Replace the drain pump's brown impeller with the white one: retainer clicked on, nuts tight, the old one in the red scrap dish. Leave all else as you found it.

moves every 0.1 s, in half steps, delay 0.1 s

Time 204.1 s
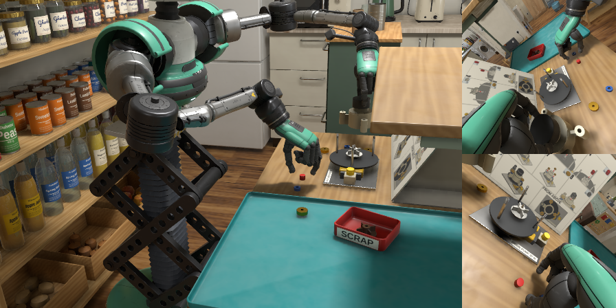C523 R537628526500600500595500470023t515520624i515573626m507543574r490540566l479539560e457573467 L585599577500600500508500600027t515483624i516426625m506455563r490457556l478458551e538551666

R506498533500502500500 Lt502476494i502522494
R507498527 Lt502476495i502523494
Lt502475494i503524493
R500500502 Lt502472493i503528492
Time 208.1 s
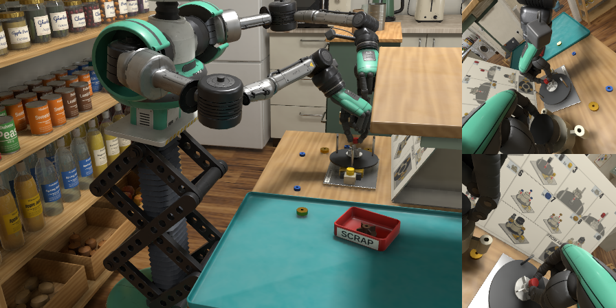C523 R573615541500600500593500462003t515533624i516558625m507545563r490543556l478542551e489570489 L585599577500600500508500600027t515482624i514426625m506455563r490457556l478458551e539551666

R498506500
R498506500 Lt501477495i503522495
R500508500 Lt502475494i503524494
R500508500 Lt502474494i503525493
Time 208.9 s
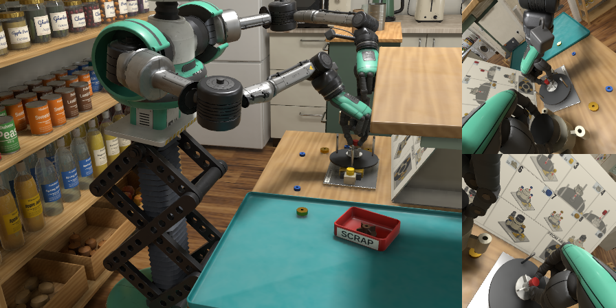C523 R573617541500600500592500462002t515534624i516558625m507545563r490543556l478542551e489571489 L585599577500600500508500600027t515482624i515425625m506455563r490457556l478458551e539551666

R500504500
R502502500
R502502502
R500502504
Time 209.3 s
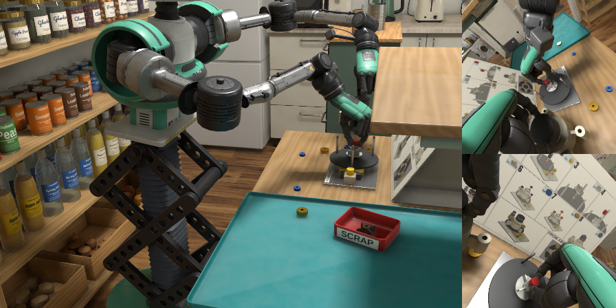C523 R573617541500600500592500462002t515534624i516558625m507545563r490543556l478542551e489571490 L585599577500600500508500600027t515482624i515425625m506455563r490457556l478458551e539551666

R498502504
R496502503
R494504499
hold
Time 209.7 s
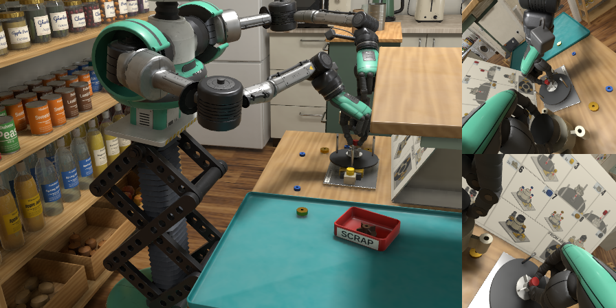C523 R573617542500600500592500462002t515534624i516558625m507545563r490543556l478542551e489571489 L585599577500600500508500600027t515482624i515425625m506455563r490457556l478458551e539551666

R499502496
R500500496i501494498
R502500496i501493498
R504500499t501504498i500496499
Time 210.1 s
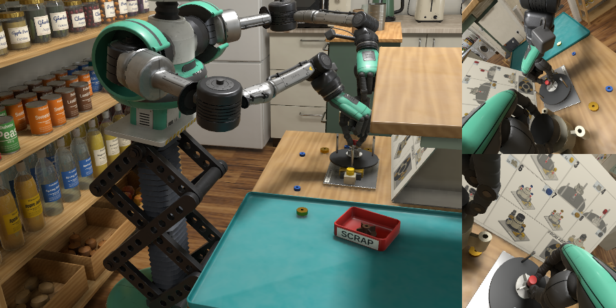C523 R573617541500600500592500462000t515536624i516556624m507545563r490543556l478542551e488571489 L585599577500600500508500600027t515482624i515425625m506455563r490457556l478458551e538551666

R504500502t501502499i500499500m500500501r500499501l501499501
Rt501503499i500498500m500499502r500499502l501499502
R500502502t501505499i500497499
Rt502506499i501495499
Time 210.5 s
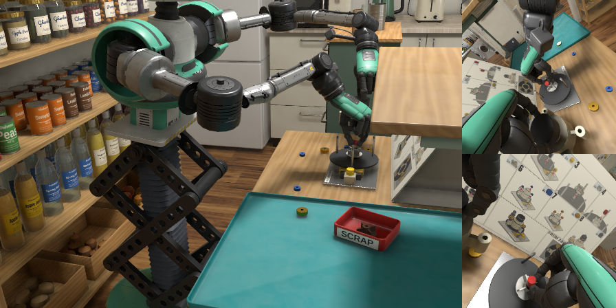C523 R573617541500600500592500462001t515535623i516557625m507544564r490542557l479541552e489571489 L585599577500600500508500600027t515482624i515425625m506455563r490457556l478458551e539551666

R498502500t502507498i501495498m499501500r500501499l500500499
R498502500t502507498i501494498m499501499
Rt502507498i501493498l500501499
Rt501507498i501493498m500500499r500500499l500501499
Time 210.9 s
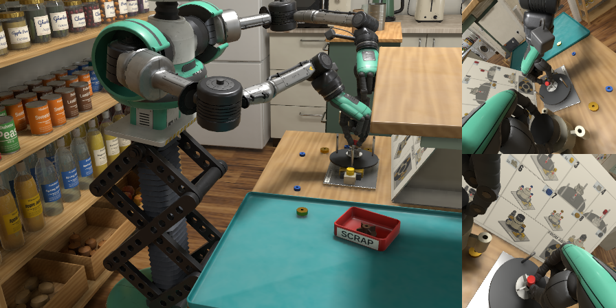C523 R573617541500600500592500462000t516537623i516555625m506545564r490543557l478541552e489571489 L585599577500600500508500600027t515482624i515425625m506455563r490457556l478458551e539551666

Rt501504499i501497499
R504502500i500497499m500500501r500500501l501499501
R506502501m500500502r500499502l501499502
R503500504
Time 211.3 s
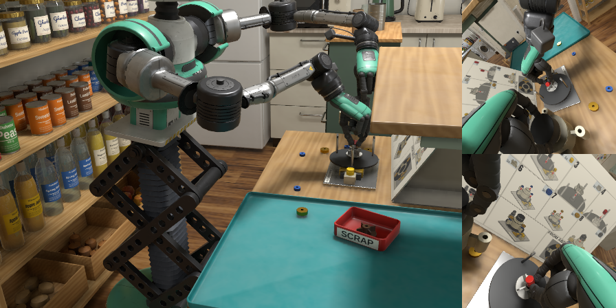C523 R573617541500600500592500462000t516536623i516555625m506545564r490543557l478541552e489571490 L585599577500600500508500600027t515482624i515425625m506455563r490457556l478458551e539551666

R501502506i500498499
R498502504m500499501
R494502501t500503500i501496499
R492498497t499502500m500500499
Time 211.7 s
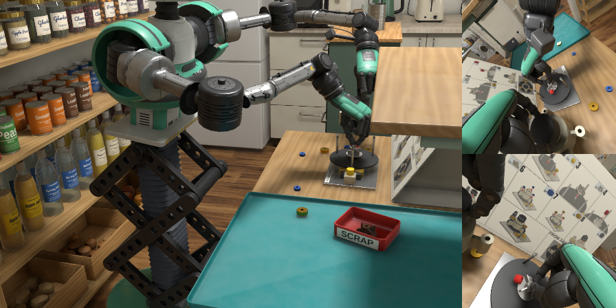C523 R573617542500600500592500462000t516540622i517553624m506544566r490542558l479541553e489572490 L585599577500600500508500600027t515482624i515425625m506455563r490457556l478458551e539551666

R495498495t499501500i500498499m500501500
R497500494t499501500
R501500494t499497502i499506502m500499506r500499505l500499504
R504500497m500499505
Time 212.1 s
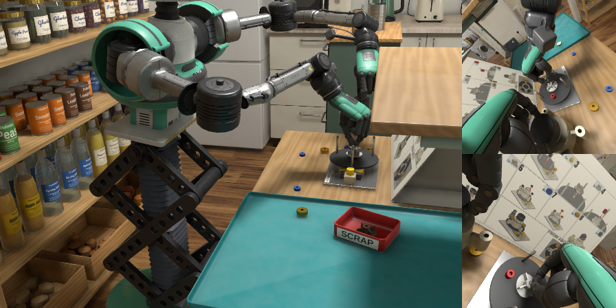C523 R572617541500600500592500462000t515540623i517552624m506545566r490542559l479541553e488572489 L585599577500600500508500600027t515482624i515425625m506455563r490457556l478458551e539551666

R506498499l500499503
R506498503t500499500m500500502r500500502l500500502
R503498504m500500502r500500502
R501500504m500500502r500500502l500500502
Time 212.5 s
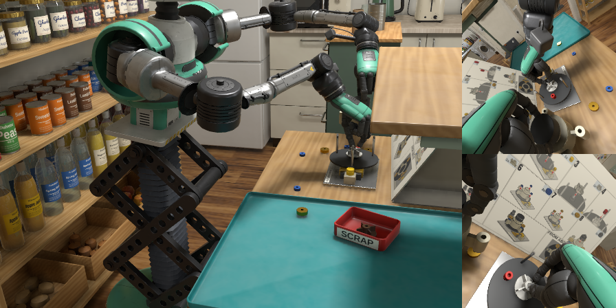C523 R573617541500600500592500462000t514536625i516557626m506544571r490541564l478540558e489572490 L585599577500600500508500600027t515482624i515425625m506455563r490457556l478458551e539551666

Rm500500502r500500502
Rm500500502l501500501
R501496504498500500500t501496500i499504500l501499501
R506488515496498500500t501490499i499509500
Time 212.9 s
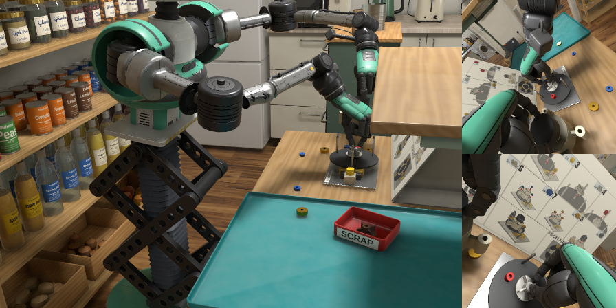C523 R574617541500600500592500462001t514535625i516558626m506544574r490541566l479539560e489571490 L585599577500600500508500600027t515482624i515425625m506455563r490457556l478458551e539551666

R510486530490498499500t501490499
R516494546486496498500t500495500
R516510546484496498500
R510526532
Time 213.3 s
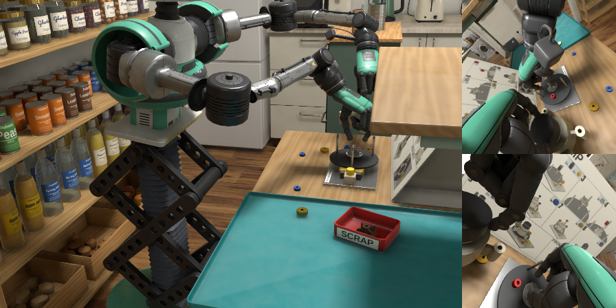C523 R577616549501600491593496464013t515527624i515566626m506544574r490541566l479539560e495570498 L585599577500600500508500600027t515482624i515425625m506455563r490457556l478458551e539551666

R504530513
R500518502
hold
hold
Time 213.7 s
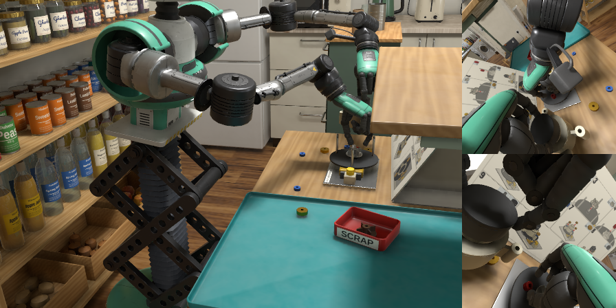C523 R577620550501600490593495464013t515527624i515566626m506544574r490541566l479539560e495572500 L585599576500600500508500600027t515482624i515425625m506455563r490457556l478458551e539551666

R500500500
R500504500
R500516498
R500524496
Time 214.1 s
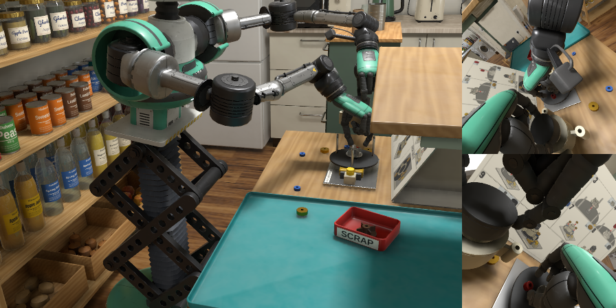C523 R577622550502600490593495465013t515527624i515566626m506543574r490541566l479539560e495573500 L585599577500600500508500600027t515482624i515425625m506455563r490457556l478458551e538551666

R500522496
R500514496
R500508498
hold
